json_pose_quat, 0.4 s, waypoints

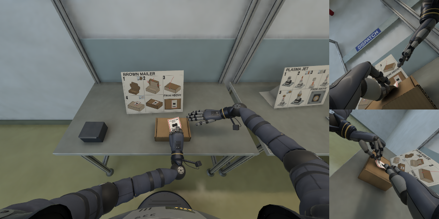R 543 -236 896, 4 25 -97, 17 95 25, 30, tips 55 104 74, 27 144 96, 4 154 102, -17 145 98, -39 121 88. L 491 -81 913, 87 -2 -50, -50 0 -87, 0, tips 16 -39 124, 24 -53 126, 6 -52 127, -10 -42 57, -21 -41 52. Base. Head 0 50. Camera 127 0 1542, 64 0 -77, 0 -100 0
{"right": {"position": [0.543, -0.236, 0.896], "rotation": [0.010, 0.086, 0.988, 0.128], "gripper": 0.030, "thumb": [0.055, 0.104, 0.074], "index": [0.027, 0.144, 0.096], "middle": [0.004, 0.154, 0.102], "ring": [-0.017, 0.145, 0.098], "little": [-0.039, 0.121, 0.088]}, "left": {"position": [0.491, -0.081, 0.913], "rotation": [0.349, -0.609, 0.616, -0.358], "gripper": 0.000, "thumb": [0.016, -0.039, 0.124], "index": [0.024, -0.053, 0.126], "middle": [0.006, -0.052, 0.127], "ring": [-0.010, -0.042, 0.057], "little": [-0.021, -0.041, 0.052]}, "base": [0.000, 0.000, 0.000], "head": [0.001, 0.873]}

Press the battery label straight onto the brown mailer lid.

{"right": {"position": [0.542, -0.235, 0.895], "rotation": [0.012, 0.092, 0.988, 0.126], "gripper": 0.029, "thumb": [0.056, 0.104, 0.074], "index": [0.027, 0.143, 0.097], "ring": [-0.017, 0.144, 0.098], "little": [-0.040, 0.124, 0.084]}, "left": {"position": [0.491, -0.081, 0.909], "rotation": [0.348, -0.607, 0.618, -0.358], "index": [0.026, -0.056, 0.127], "middle": [0.006, -0.051, 0.127]}}
